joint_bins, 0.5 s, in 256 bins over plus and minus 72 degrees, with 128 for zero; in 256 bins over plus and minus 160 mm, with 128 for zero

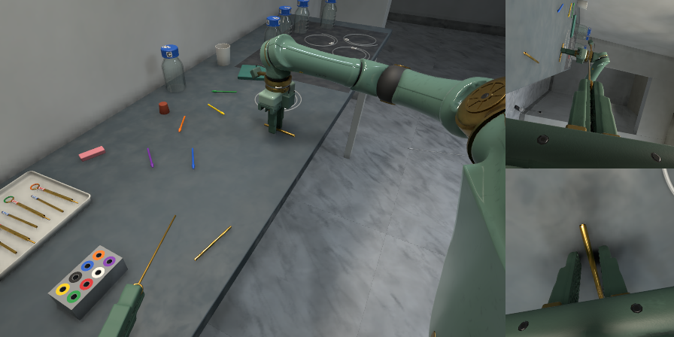R joints 56 66 -27 88 118 -130 -101, 513 -504 12, 0 -1 -100, -38 -92 0, 22. L joints 69 43 -54 86 -49 62 -9, 597 95 129, 8 -100 -1, 1 -1 100, 2. Torso joints 177. Camera 403 254 517, 17 -74 -66, -97 -23 0

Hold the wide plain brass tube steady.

134 130 125 128 134 123 134 0 128 128 128 128 128 128 128 0 128
